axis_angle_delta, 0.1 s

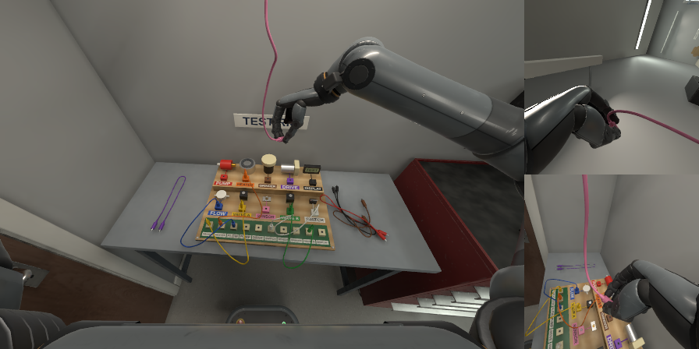R 517 -54 358, -25 23 -94, 69 72 0, 7, tips 16 34 124, 24 58 124, 6 57 125, -14 42 56. L 524 -14 772, 65 -63 -42, 9 61 -78, 4, tips 17 -34 124, 24 -56 125, 6 -54 125, -14 -43 56. Base. Head 0 49. Camera 129 0 641, 66 0 -75, 0 -100 0

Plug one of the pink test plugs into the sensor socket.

right position: 0.0 0.0 0.0; rotation: 0.35 -0.86 0.37 0.1; gripper: 0.0; thumb: 0.1 0.3 -0.1; index: 0.0 -0.1 -0.1; middle: 0.0 -0.1 -0.1; ring: 0.0 -0.1 0.1
left position: 0.0 0.0 0.0; gripper: 0.0; thumb: 0.1 -1.1 -0.3; index: 0.0 0.6 -0.2; middle: 0.0 0.6 -0.3; ring: 0.0 0.0 0.0
base: 0.0 0.0 0.0
